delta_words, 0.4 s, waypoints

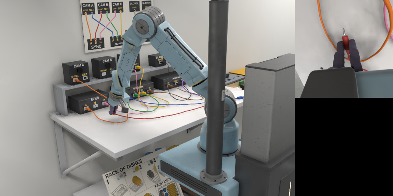R -189 498 1366, -31 91 28, 68 1 74, 10. Base. Camera 1401, -1 30 95, 100 4 0

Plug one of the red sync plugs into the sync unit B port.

R left 61 down 6 away 88 cw 7 close 10 B500500500
